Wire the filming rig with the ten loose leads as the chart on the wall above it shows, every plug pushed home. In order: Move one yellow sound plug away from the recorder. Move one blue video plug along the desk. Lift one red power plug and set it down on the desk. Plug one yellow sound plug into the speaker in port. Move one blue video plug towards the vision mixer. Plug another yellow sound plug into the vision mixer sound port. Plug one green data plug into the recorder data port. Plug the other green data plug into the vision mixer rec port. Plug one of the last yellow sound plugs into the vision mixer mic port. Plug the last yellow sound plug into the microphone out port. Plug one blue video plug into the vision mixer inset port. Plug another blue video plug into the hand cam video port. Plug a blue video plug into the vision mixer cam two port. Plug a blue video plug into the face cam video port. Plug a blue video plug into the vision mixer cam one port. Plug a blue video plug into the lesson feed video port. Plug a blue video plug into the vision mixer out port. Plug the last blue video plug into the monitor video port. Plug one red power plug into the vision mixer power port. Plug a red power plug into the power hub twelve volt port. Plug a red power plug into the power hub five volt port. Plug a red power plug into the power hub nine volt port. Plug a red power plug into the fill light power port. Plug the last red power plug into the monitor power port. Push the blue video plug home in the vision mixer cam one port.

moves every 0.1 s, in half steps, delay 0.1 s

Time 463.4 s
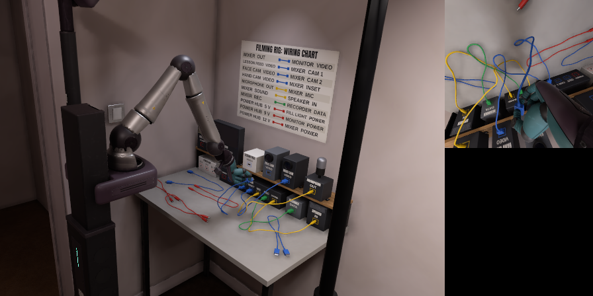C520 R539674624596528498475587543000t520535607i519556609m506544564r490541557l480538554e461554617

R539504552457490472500e428592649
R539502552459490472500
R538502550461490472500
R535502545463492475500
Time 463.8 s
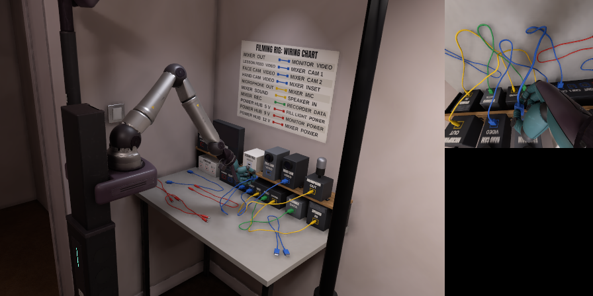C520 R546675632599514498487597521000t520535607i519556609m506544564r490541557l480538554e451566640

R528502537470494479500
R522500528477496484500
R513500515
R507498506493498494500
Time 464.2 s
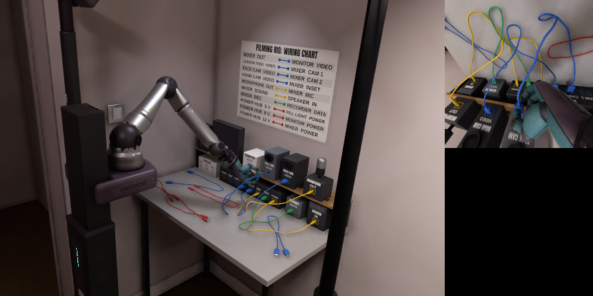C520 R550675639600502500498600503000t520535607i519556609m506544564r490541557l480538554e440582655

hold
R500500498
R500500498
hold
